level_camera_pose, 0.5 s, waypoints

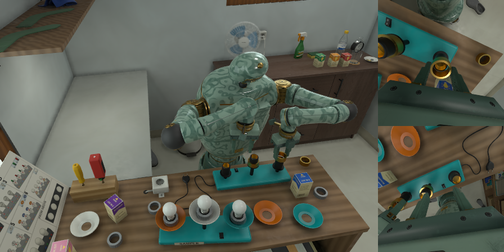R 197 741 791, 0 100 0, -100 0 4, 58. L 388 817 833, 0 100 1, 95 0 30, 48. Base. Camera 949, -2 61 79, 100 3 0
R549685448500600500400500504058 L597704458500600501595500530048 B500500500

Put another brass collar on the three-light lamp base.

R549685448500600499400500504058 L597714458500600500595500530042
